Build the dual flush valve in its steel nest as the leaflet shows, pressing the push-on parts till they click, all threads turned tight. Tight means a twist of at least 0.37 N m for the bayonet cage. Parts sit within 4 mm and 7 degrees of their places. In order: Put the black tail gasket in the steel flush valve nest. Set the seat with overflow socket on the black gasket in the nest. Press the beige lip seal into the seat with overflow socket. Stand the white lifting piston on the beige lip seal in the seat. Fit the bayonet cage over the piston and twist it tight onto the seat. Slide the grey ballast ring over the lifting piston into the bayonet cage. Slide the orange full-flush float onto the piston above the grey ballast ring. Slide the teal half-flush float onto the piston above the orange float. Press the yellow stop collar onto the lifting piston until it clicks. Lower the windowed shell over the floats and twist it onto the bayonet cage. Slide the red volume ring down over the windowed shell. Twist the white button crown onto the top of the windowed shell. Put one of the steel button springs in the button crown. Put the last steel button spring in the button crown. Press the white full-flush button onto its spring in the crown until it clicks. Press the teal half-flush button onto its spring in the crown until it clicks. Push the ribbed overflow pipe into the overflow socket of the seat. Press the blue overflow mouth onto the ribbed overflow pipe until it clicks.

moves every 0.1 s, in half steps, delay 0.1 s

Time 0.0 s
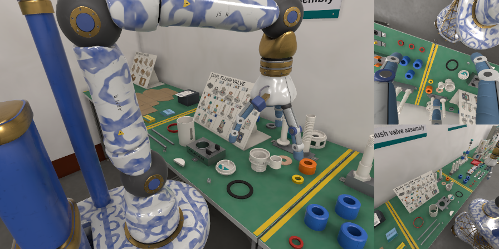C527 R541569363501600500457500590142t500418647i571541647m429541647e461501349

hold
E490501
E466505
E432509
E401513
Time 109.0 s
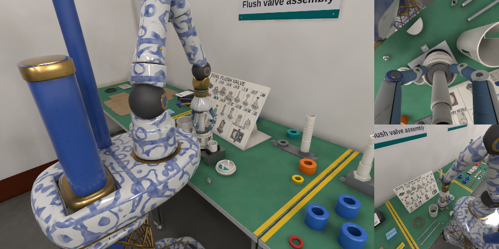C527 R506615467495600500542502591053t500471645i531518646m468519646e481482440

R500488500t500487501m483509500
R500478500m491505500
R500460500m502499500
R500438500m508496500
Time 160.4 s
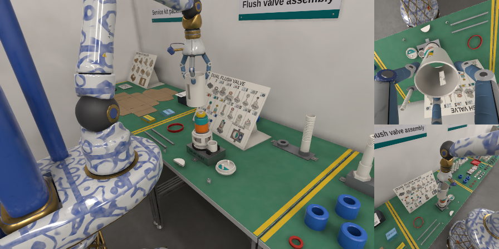C527 R504561472500600501520499598075t500455646i540523647m461523646e449478417

R512522484498512499500
R504518495
R500510500
hold
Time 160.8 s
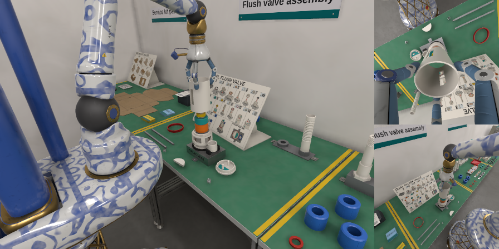C527 R506565468500600500528500596075t500455646i540523647m461523646e449478416

hold
hold
R501508498
R501518498
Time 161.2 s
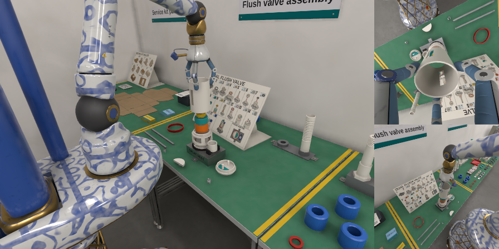C527 R506565468500600500528500596075t500455646i540523647m461523646e449478417

R501528498
R501538498
R501546498502502501500
R500550500
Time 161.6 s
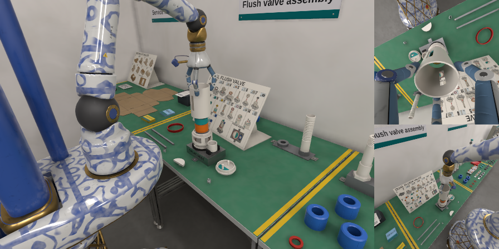C527 R506573468500600500528500596075t500455646i540523647m461523646e450479418

R498550499500500500500
R498550499
R498542499
R500532500i463482486m536481486
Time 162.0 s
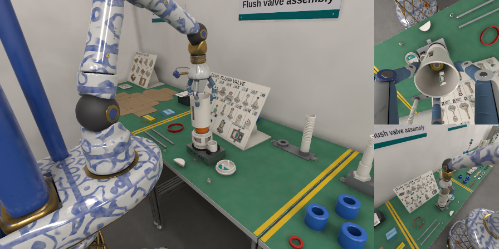C527 R506583468500600500528500596075t500455646i540523647m461523646e453481422

R500520500
R500512500
hold
R501500498
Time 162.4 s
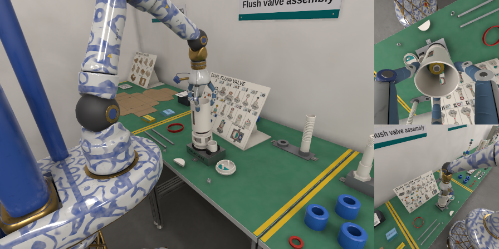C527 R506588468500600500528500596075t500456646i540524647m461523646e454482424

hold
hold
hold
R498502499
R499506497503500499500
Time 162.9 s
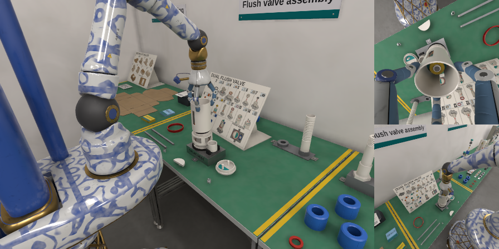C527 R506588468500600500528500596075t500456646i540524647m461523646e454482424

R499508497
R501510498
R500512500
R500510500
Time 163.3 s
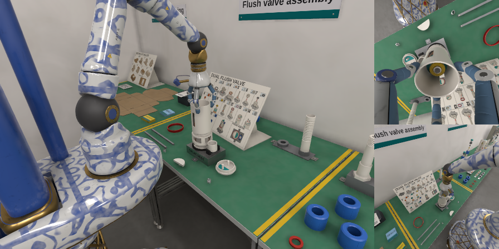C527 R506590468500600501528499596075t500456646i540524647m461523646e454482424

R500504500
R500502500
hold
hold
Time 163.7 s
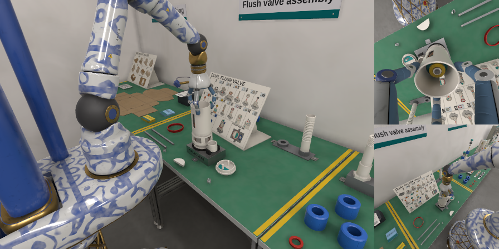C527 R506591468500600501528499596075t500456646i540524647m461523646e455483425

hold
R500504500t500534488i455476478m545476478
R500508500t500536487i453475476m547475476
R498514499t500537487i452475475m547475475
R498516499e498506513
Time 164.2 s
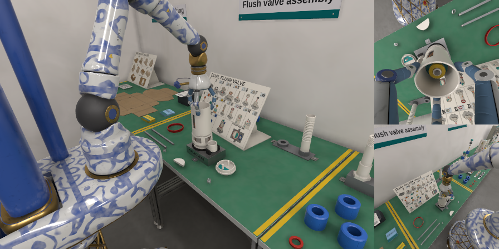C527 R506592468500600502528499596074t500456646i540524646m461523646e455483425

R499516497
R500520500
R500522500t500536487i454472476m546472476
R500524500
hold
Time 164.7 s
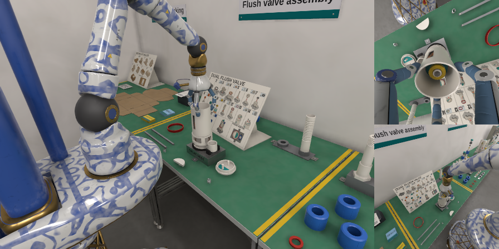C527 R506593468501600502528498596074t500457646i540524646m461524646e455484426

hold
hold
R501510498t500519496i474485493m526485493
R501500498t500499500i500500501m500500501
R501500498
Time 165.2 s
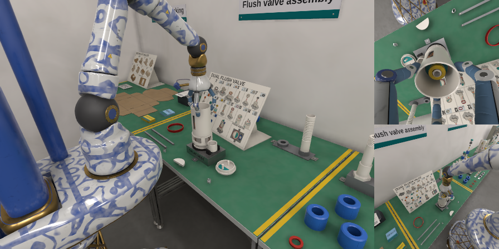C527 R506593468500600502528498596075t500457646i540524646m461524646e455484426

Rt500499500i501500500m499500500
Rt500499500i501500500m499500500
R500500500t500498500i501500500m499500500
Rt500497500i501501500m498501500
R500496500t500491500i507504499m493504499
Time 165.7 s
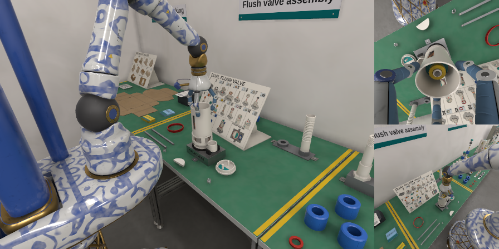C527 R506593468500600502528498596081t500454646i543526647m458525647e455484426

R500492500t500486501i511506500m488506500
R500482500i509505500m490505500
R497472501i505502500
R492454503
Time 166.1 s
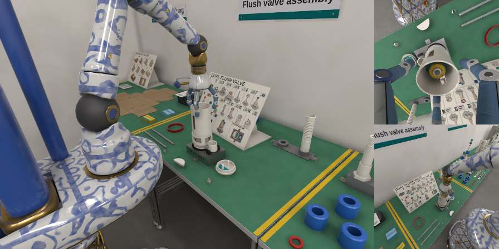C527 R506591468500600502528499596103t500441647i552530647m449530647e454483425

R481440511500498500500t500499500
R449458533500492500500
R421488558500486500500
R413514574497484501500
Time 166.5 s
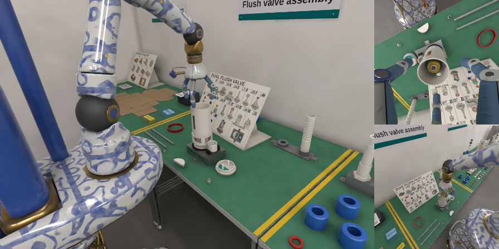C527 R501581471500600502526498597107t500439647i553531647m447531647e450480421

R420532583497482501500
R431546589500480500500
R440552593502478501500
R450556596502476501500
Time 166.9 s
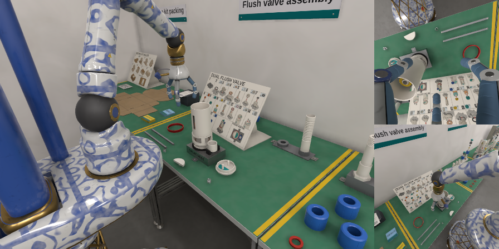C527 R484587488501600500513500599107t500439647i553531647m447531647e447483430

R458562597502476501500
R467568597502478501500e499564581
R473572593502478501500
R481578591500478500500
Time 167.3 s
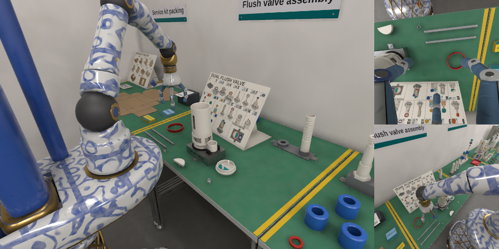C527 R475600509500600500496500600107t500439647i553531647m447531647e447495446

R487584587502480501500
R492596576503482499500
R498600559503486499500
R502594537503490499500
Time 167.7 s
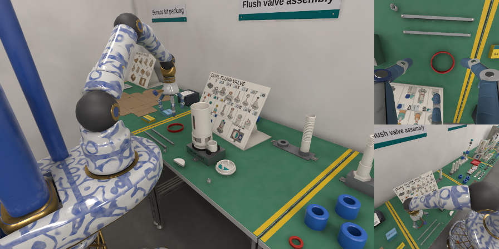C527 R471617527500600499482501598107t500439647i553531647m447531647e448513462

R505578518
R503554504503498499500
R503534499
R503520499502500501500
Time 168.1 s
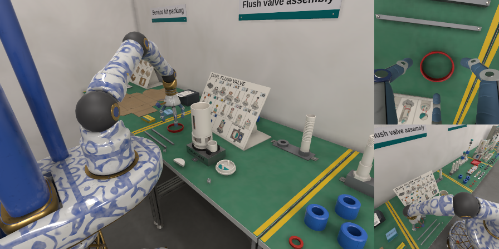C527 R471634532500600499477501597107t500439647i553531647m447531647e450527468

hold
R500502500
hold
hold
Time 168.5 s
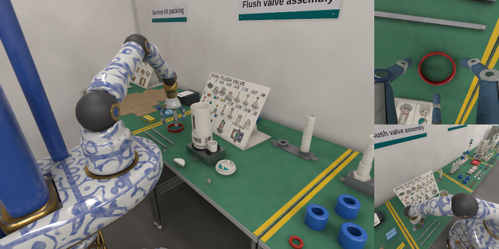C527 R471636532500600500477500597107t500439647i553531647m447531647e451528469

hold
R502506501
R503512504
R503522504
R501530503
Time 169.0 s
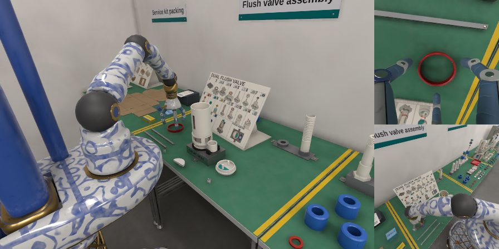C527 R471638532500600500477500597107t500439647i553531647m447531647e451529469

R502528501
R500522500
R500512500
R500508500
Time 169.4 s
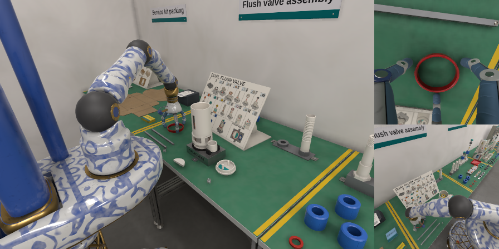C527 R472643533500600500477500597107t500439647i553531647m447531647e451534470

hold
hold
Rt500503500i498499500m502499500
Rt500505500i496498500m504498500
R501502498t500505500
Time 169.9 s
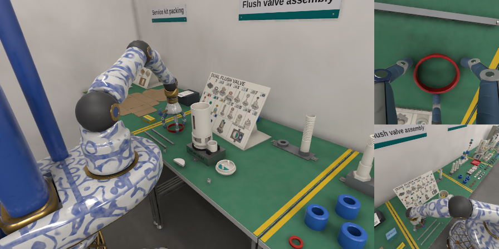C527 R472644533500600501477499597106t500439647i554530647m447530647e451534470

Ri495498500m505498500
Ri495498500m505497500
Rt500501500i495497500m505497500
Rt500501500i495497500m505497500
Rt500502500i495497501m505497501
Rt500502500i495497501m505497501
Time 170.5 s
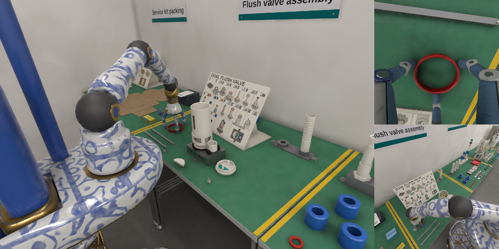C527 R472644533500600501477500597095t500444647i548528646m452528646e452534470

Rt500503500i495497500m505497500
R499502497
Rt500503500m504498500
Rt500501500
Rt500508499i488493499m512493499
Rt500515498i480488497m521488497
Rt500517498i477487496m524486496
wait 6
R500494500
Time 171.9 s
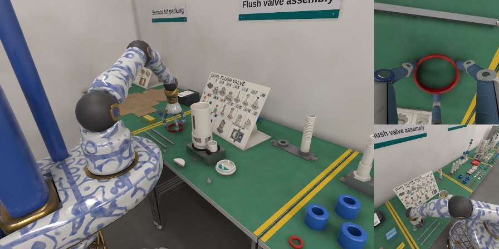C527 R472644533500600501477500597086t500449646i544525646m455525646e451534470

R500484500
R500466500
R501448498
R503428495500504500500
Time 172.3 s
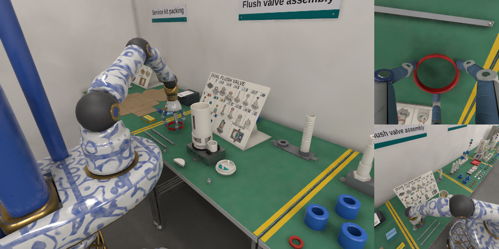C527 R472639533500600500477500597086t500449646i544525646m456525646e451532470

R504408491500508500500
R510390478499512502500e489426468
R516380466497516501500
R526382450498518499500
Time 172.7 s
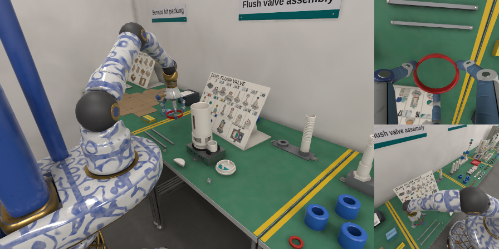C527 R473619529500600500484499599086t500449646i544525646m456525646e450518464

R532390438498520499500
R541398424499522502500
R545408415497522501500
R550420406497522501500
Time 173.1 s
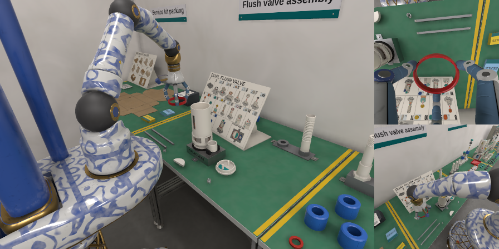C527 R480596515500600501498499600086t500449646i544525646m456525646e449500452

R552432401497520501500
R557442394497520501500
R561452392497520501500
R564464386497518501500
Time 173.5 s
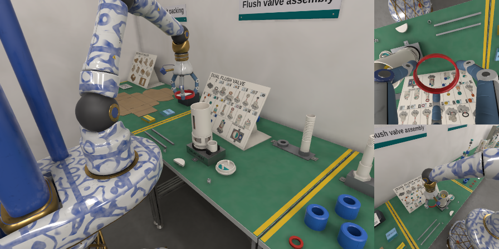C527 R491583494499600501513499599086t500449646i544525646m456525646e450487436

R563476388497516501500
R558492403498514499500
R545506426498508499500
R528518456498504499500
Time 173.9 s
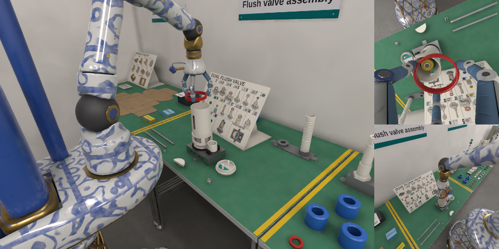C527 R504579473499600501524500597086t500449646i544525646m456525646e452481423

R512522479
R505516494
R501508498
hold
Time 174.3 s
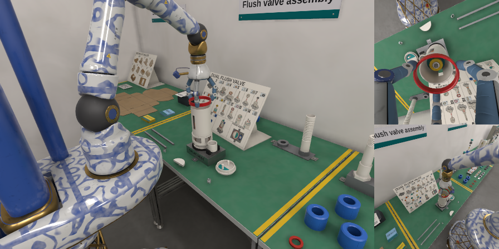C527 R506583469499600500525500597086t500449646i544525646m456525646e453481422

hold
R500500500
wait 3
R500502500m523488496
R501506498502500501500
R501512498
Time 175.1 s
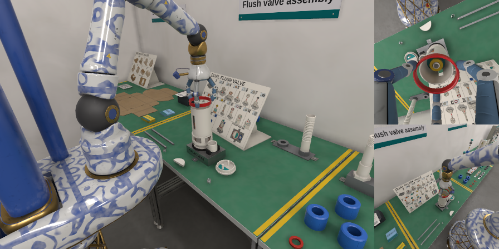C527 R506583469499600500525500597086t500449646i544525646m456525646e454481422

R500514500
R500514500
R500512500
R500508500
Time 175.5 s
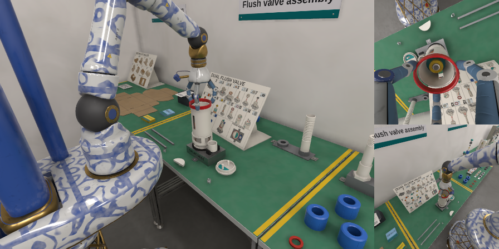C527 R506586469499600500525500597086t500449646i544525646m456525646e454482423

R500506500e496502509
hold
hold
hold
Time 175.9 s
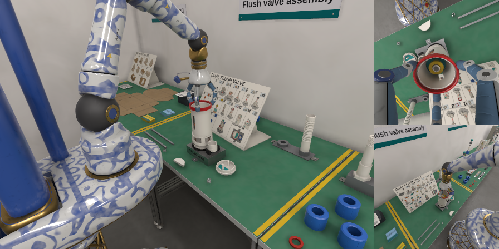C527 R506587469499600501525500597086t500449646i544525646m456525646e454482424

R500508500
R500520500
R500534500
R500544500
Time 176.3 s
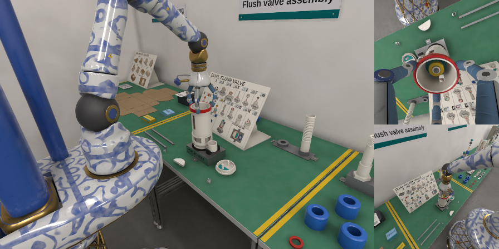C527 R506590469499600501525500597086t500449646i544525646m456525646e455483425

R499554497
R499558497
R501548498
R498538499
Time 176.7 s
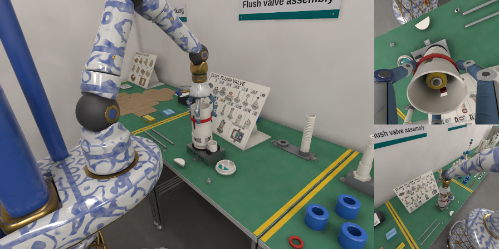C527 R506602469499600500525500597086t500449646i544525646m456526646e458486430

R498524499
R501514498
R501506498
hold
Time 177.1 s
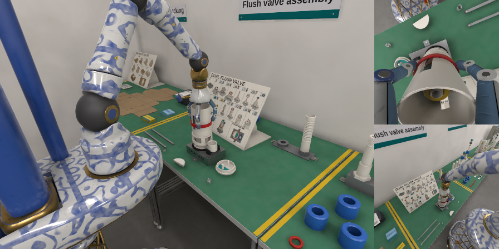C527 R506606469499600501525500597086t500449646i544525646m456526646e460488432

hold
Rt500512499i483491498m517491498
Rt500504500i494497500m506497500
Rt500499500i501500500m499500500
Rt500499500i501500500m499500500
Rt500498500i501501500m499501500
Rt500498500i502501500m498501500
Rt500496500i503502500m497502500
Rt500497500
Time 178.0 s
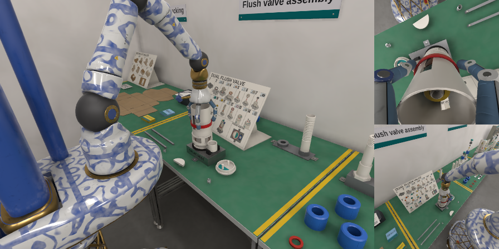C527 R506606469499600501525500597092t500446646i547527647m453527646e460489433

Ri502501500
hold
Ri501500500
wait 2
R500498500
R500496500
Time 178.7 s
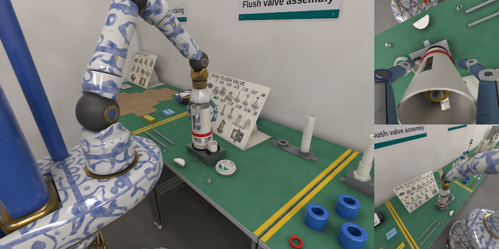C527 R506606469499600501525500597097t500443646i549528647m451529646e460489433

R500494500
R500490500i499500500
R500488500
R500490500
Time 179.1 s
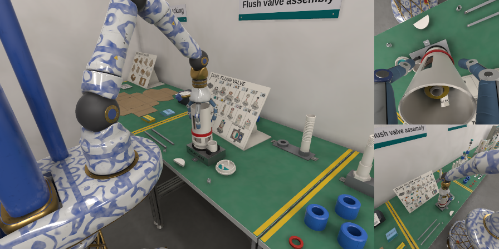C527 R506605469499600501525500597097t500443646i549528647m451529646e460488432

R500492500
hold
hold
hold
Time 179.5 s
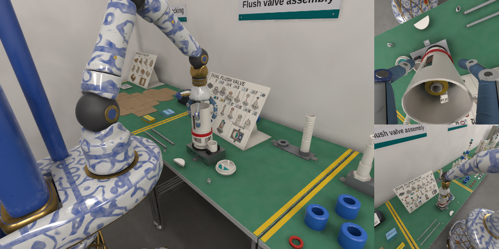C527 R506604469499600501525500597097t500443646i549528647m451529646e459487431

R500496500t500505500i496498500m504497500
R500492500t500513500i484491499m516490499
R500482500t500501500i498499500m502499500
R500470500t500506499i491495499m509495499
R500448500t500496500i505503500m496503500
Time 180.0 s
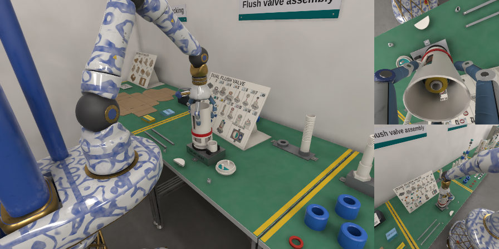C527 R506602469499600501525500597080t500451647i541524646m459524646e459487430

R502428496500502500500i503502500m497502500
R514416480500508500500i505503500m495503500
R528420460499516502500t500499500i502501500m498501500
R547444430499530502500
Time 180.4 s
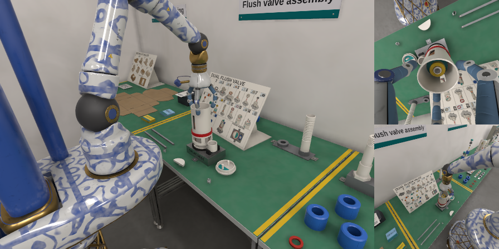C527 R507588467499600501527499596088t500448647i546526647m455526646e455482424

R561474410498542499500
R566504399498552499500
R563524402498558499500
R553556417498562499500e535518519
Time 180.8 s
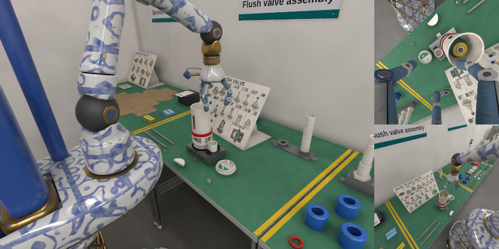C527 R519581449499600501553500585089t500448647i546526646m455526646e456480417

R538584439498562499500
R523606467496562498500
R507618486496562498500
R499622497499558497500
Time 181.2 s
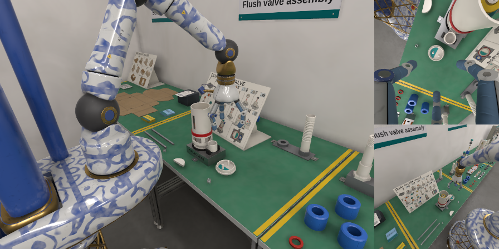C527 R528597436499600500585501552089t500448647i546526646m455526646e466486423

R497620501499552497500
R498602499499540497500
R497582501501526498500
R497556501501514498500
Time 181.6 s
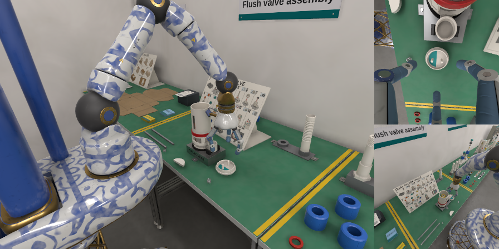C527 R528622436499600499599501517089t500448647i546526646m455526646e477497433

R498536499501508498500
R500518500
R500508500
hold
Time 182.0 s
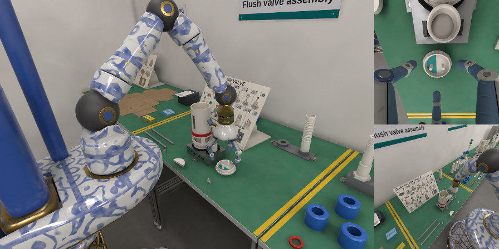C527 R528631436500600500600500509089t500448647i546526646m455526646e481502435

hold
hold
R499508502
R498518504
R499530502
